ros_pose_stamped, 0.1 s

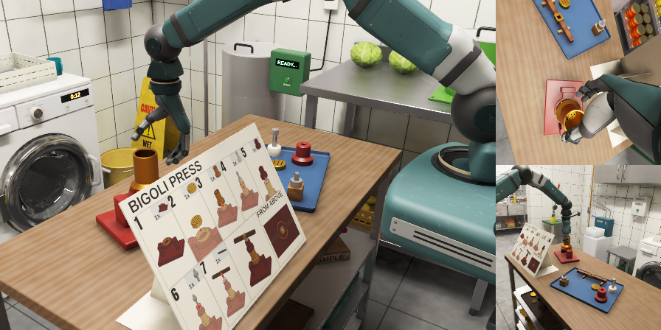R 670 190 188, 45 39 -80, -61 -52 -60, 75, tips 9 1 124, 23 92 125, 3 91 125. Base. Camera -87 809 617, 56 -70 -44, -77 -63 3
pose: {position: {x: 0.6701, y: 0.1898, z: 0.1877}, orientation: {x: -0.862, y: 0.395, z: -0.132, w: 0.288}}
gripper: {position: 0.0753}
thumb: {thumb_x: 0.0092, thumb_y: 0.0011, thumb_z: 0.1240}
index: {index_x: 0.0232, index_y: 0.0920, index_z: 0.1254}
middle: {middle_x: 0.0032, middle_y: 0.0907, middle_z: 0.1254}
base: {forward: 0.0000, left: 0.0000, turn_left: 0.000}

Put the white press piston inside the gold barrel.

pose: {position: {x: 0.6717, y: 0.1341, z: 0.2047}, orientation: {x: -0.901, y: 0.297, z: -0.098, w: 0.300}}
gripper: {position: 0.0502}
thumb: {thumb_x: 0.0156, thumb_y: 0.0131, thumb_z: 0.1240}
index: {index_x: 0.0211, index_y: 0.0782, index_z: 0.1254}
middle: {middle_x: 0.0042, middle_y: 0.0773, middle_z: 0.1254}
